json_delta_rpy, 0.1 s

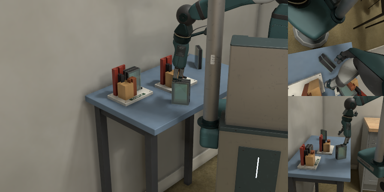R 155 323 150, 63 19 -76, -78 6 -63, 71, tips 15 4 124, 23 90 125, 6 90 125. Base. Camera -1336 50 781, 86 24 -44, 26 -96 -2

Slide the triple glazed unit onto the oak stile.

{"arm": {"position": {"x": 0.0, "y": -0.1, "z": -15.0}}}
